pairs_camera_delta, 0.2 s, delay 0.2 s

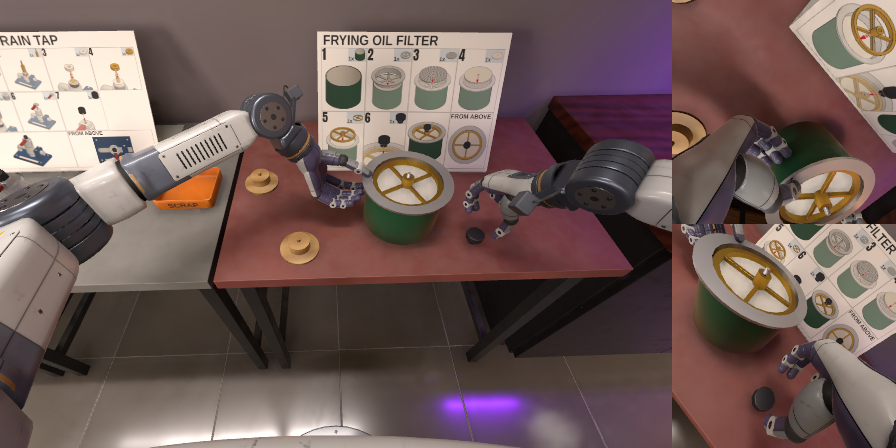R 286 -9 596, 0 62 78, -37 -73 57, 54, tips 15 12 124, 24 81 125, 6 81 125, -10 40 66, -21 39 60. L 51 -87 622, 96 24 12, 24 -50 -83, 30, tips 15 -24 124, 21 -69 125, 4 -69 125, -12 -70 122, -28 -72 109. Base. Head 0 51. Camera 530, 0 -62 -78

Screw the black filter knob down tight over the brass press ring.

R: position x=+1 y=+8 z=+10 rotation rx=-0.5 ry=+0.3 rz=+0.4 grip=-1 thumb thumb_x=+0 thumb_y=+0 thumb_z=+0 index index_x=+0 index_y=+0 index_z=+0 middle middle_x=+0 middle_y=+0 middle_z=+0 ring ring_x=+0 ring_y=+0 ring_z=+0 little little_x=+0 little_y=+0 little_z=+0 | L: position x=-1 y=+2 z=+3 rotation rx=-0.2 ry=-0.4 rz=+0.3 grip=-15 thumb thumb_x=+0 thumb_y=-13 thumb_z=-2 index index_x=+0 index_y=+0 index_z=+0 middle middle_x=+0 middle_y=+0 middle_z=+1 little little_x=+0 little_y=+0 little_z=+0 | base forward=+0 left=+0 turn_left=+0.0
